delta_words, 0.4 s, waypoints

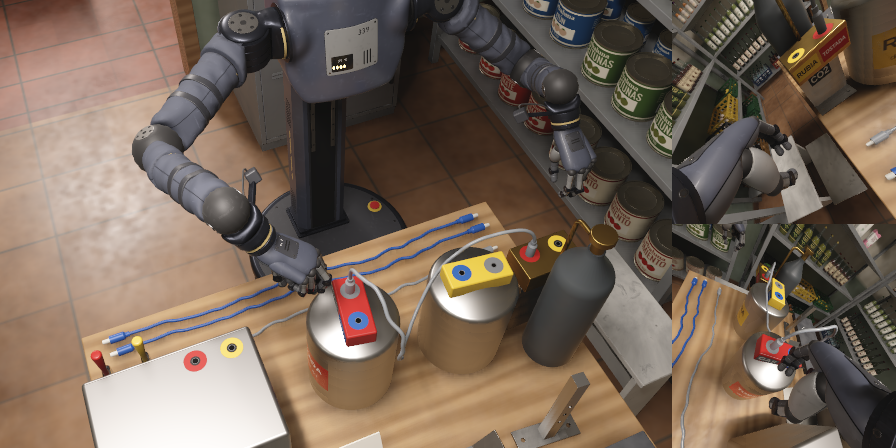R -55 1063 674, 0 100 -4, 99 0 -13, 40, tips 14 19 124, 24 74 125, 6 74 125, -10 40 66, -21 39 59. L 506 1207 1025, 2 100 1, -39 0 92, 28, tips 15 -25 124, 24 -68 125, 6 -68 126, -10 -40 66, -22 -39 59. Base. Camera 2165, 1 80 60, 100 -1 0

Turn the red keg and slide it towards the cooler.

R right 24 down 15 near 39 tipnear 4 ccw 19 open 1t500500500i500499500m500501500r500500500l500500500 L right 0 tipaway 0 open 1t500500500i500500500m500500500r500500501l500499500 B500500500
